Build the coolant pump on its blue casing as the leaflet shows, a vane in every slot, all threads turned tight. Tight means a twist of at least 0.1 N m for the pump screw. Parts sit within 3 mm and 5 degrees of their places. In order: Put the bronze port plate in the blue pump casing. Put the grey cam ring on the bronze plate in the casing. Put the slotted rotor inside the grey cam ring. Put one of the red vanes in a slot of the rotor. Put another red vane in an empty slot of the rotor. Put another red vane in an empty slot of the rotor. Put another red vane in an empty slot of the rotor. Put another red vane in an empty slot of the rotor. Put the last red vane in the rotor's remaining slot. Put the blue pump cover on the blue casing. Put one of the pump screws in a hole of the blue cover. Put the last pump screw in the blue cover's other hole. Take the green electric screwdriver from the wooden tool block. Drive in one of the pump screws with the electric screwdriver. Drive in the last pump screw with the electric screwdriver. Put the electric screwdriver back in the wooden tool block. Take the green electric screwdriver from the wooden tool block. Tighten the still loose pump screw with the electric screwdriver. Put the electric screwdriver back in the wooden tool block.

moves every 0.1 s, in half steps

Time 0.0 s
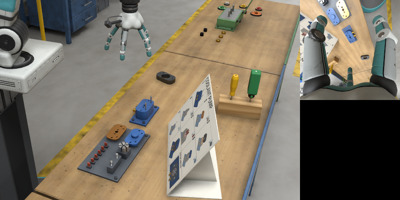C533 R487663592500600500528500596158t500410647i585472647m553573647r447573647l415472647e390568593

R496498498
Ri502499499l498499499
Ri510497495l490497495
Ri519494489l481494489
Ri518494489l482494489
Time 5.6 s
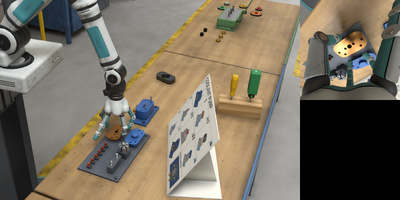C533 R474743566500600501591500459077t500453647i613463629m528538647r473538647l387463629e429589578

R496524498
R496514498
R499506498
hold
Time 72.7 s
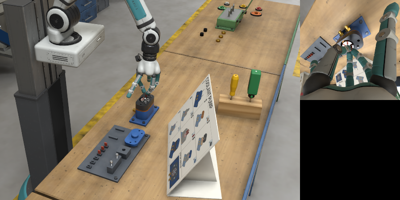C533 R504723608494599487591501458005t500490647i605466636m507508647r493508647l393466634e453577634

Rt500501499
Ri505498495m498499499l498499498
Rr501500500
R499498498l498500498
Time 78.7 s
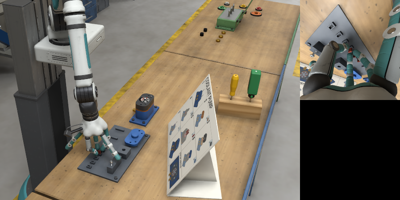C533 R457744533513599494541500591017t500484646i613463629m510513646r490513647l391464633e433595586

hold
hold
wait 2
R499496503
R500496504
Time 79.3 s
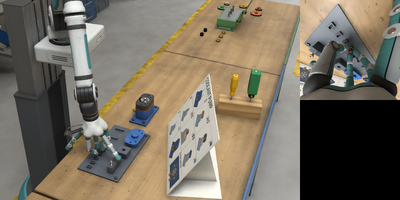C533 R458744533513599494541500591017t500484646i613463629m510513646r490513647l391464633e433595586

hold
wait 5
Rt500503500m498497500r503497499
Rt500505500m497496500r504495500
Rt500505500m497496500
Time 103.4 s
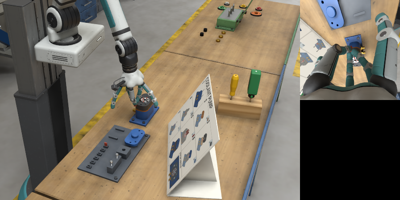C533 R494721587513599499505500600003t500492646i590471644m507508646r494508646l411471645e441574624

R551498579500484500500
R546500570502486499500
R536502555502488499500
R526504538502492499500
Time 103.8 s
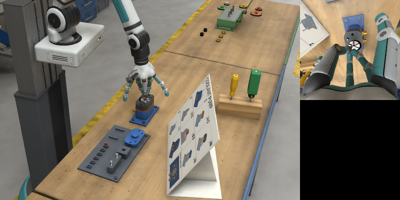C533 R504721602513599500494501600003t500492646i590471645m507508646r494508646l411471645e446575630

R514506522501496497500
R504508510501498497500
R498506501
hold
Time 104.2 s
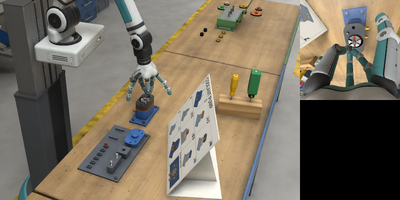C533 R506723606514599501492501600003t500492646i590471645m507508646r494508646l411471645e448575630

R496500498
hold
hold
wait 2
R496498498
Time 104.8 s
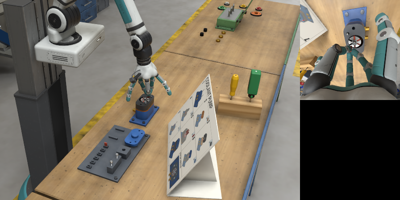C533 R506723605514599501492500600003t500492646i590471645m507508646r494508646l411471645e448576630

hold
hold
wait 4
R498502501498496504500
R499506503490490511500
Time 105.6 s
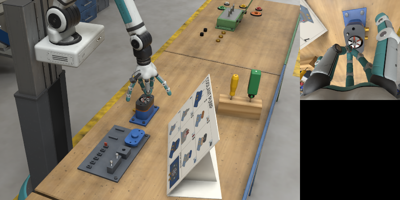C533 R506723605513599500491501600003t500492646i590471645m507508646r494508646l411471645e449576630

R499508503490490511500
R501506502i499500501m495496496r505496496
R499506498498500501500
R497508499
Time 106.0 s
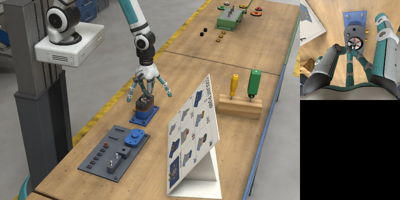C533 R506725605508600496486505599003t500492645i590471645m506508646r494508645l411471645e451577630

R497508499
R497508499t500506497m495495497r506496497
hold
Rm495495496
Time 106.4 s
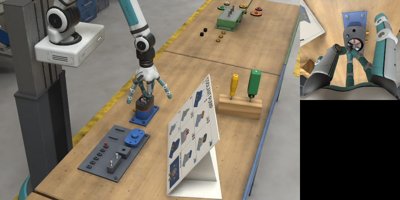C533 R506727605508600496486505599003t500492646i589471645m507508646r494508646l411471645e453578630

Rr504495497
R497500499
Rt500505497m495495497
Rt500502499m498498499r502498499
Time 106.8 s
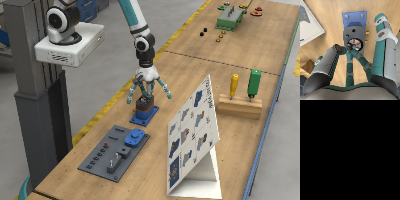C533 R506727605508600496486505599003t500492646i589471645m507508646r493508646l411471645e453578630

R497496499t500501500m500499500r501500500
Rt500499500m500501500r500501500
Rm500501499
Rt500499499m500501499r499501499
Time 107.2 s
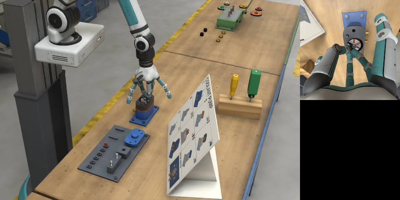C533 R506727605508600496486505599006t500490646i589471645m507509646r493509647l411471645e453578630

Rm501501499
Rt500496500m502503500r498503500
Rt500496500i502499499l498500499
Rt500495501i512496493r498503501l489496494
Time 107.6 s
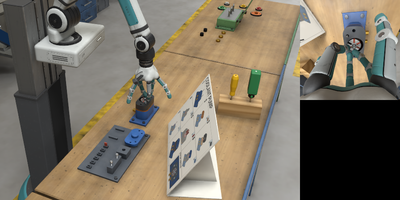C533 R506727605508600496486505599011t500487646i590471645m509511646r491511646l410471645e453578630

Ri516495490m501502501l484495491
R496492498i516495489l485495490
R494478494i512496491r500501500l488496491
R481472477499506498500t500499500i508497493l492497493
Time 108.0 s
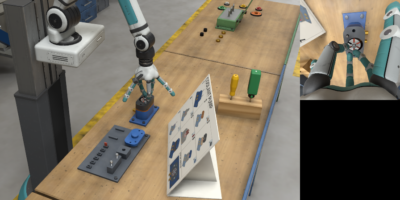C533 R506725605508600496486505599016t500484647i607465634m510513646r490513647l393465634e451577630

R461478449501514497500i505498495l494498495
R448486427502518496500
R441492416502520499500
R440498415502520499500i501500499
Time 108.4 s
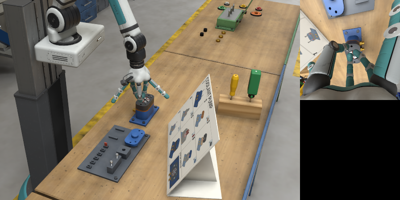C533 R496722591509599496499504600016t500483646i612463629m510513647r490513647l387463629e444575626

R438502416501520497500
R440506417501520497500
R440510417499520498500
R440516417499518498500
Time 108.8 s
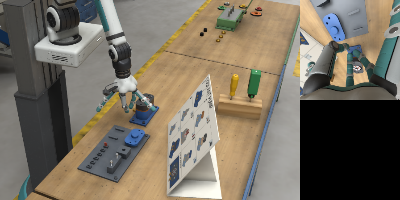C533 R483723572511599495514503599016t500483646i612464629m510513647r490513647l387463629e439576617

R441518419501518497500
R443524423502520499500
R444532424502520499500
R448542431501520497500
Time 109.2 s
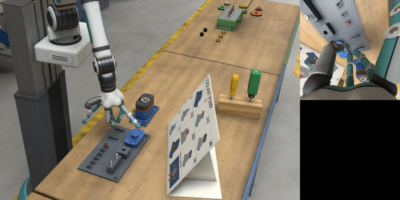C533 R471729555512599496528501596016t500483646i612464629m510513647r490513647l387463629e436581605

R457552442499518498500
R471552461500514500500
R484542482500510500500
R493532493499506498500
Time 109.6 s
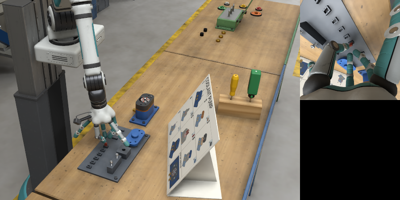C533 R464740545512599495539499592016t500483646i612464629m510513647r490513647l387463629e436589594

R497526499499504498500
R498518501
R499512503
R499506503
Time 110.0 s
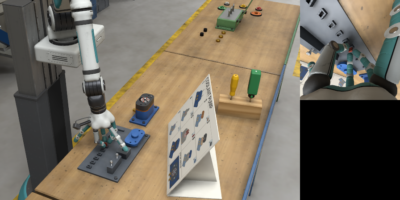C533 R464745545513599495541499591016t500483646i612464629m510513647r490513647l387463629e437592591

hold
R498500501
hold
R498498501
